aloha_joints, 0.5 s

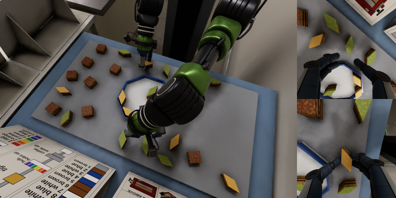R joints -32 -17 120 -17 -66 -153, 377 -69 42, 0 0 -100, -99 -13 0, 22, tips 0 -21 146, 12 17 147, -12 19 147. L joints -10 30 70 29 -72 131, 674 60 85, 0 0 -100, 54 -84 -1, 34, tips 0 26 146, 12 -25 146, -12 -25 146. Torso joints 735. Base. Camera 783 116 587, -41 -17 -90, -39 92 0
[-0.182, 0.521, 1.217, 0.509, -1.259, 2.289, 0.27, 0.000, 0.026, 0.146, 0.012, -0.025, 0.146, -0.012, -0.025, 0.146, -0.567, -0.301, 2.093, -0.303, -1.160, -2.673, 0.18, 0.000, -0.021, 0.146, 0.012, 0.017, 0.147, -0.012, 0.019, 0.147, 0.735, 0.000, 0.000, 0.000]

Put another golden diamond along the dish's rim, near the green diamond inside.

[-0.279, 0.741, 0.792, 0.558, -1.075, 2.179, 0.27, 0.000, 0.026, 0.146, 0.012, -0.025, 0.146, -0.012, -0.025, 0.146, -0.568, -0.302, 2.094, -0.304, -1.160, -2.671, 0.05, 0.000, -0.017, 0.145, 0.012, 0.016, 0.146, -0.012, 0.017, 0.146, 0.735, 0.000, 0.000, 0.000]
